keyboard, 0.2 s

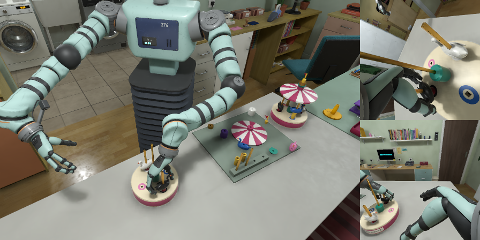R -313 511 420, 68 70 23, 30 2 -95, 81, tips 13 -10 103, 18 89 104, 3 90 105. L -43 633 406, 25 95 -17, 78 -10 62, 62, tips 13 -2 105, 21 -77 105, 5 -77 105. Base. Camera 711, 2 65 76, 100 -2 0

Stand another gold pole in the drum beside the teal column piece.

L> r16
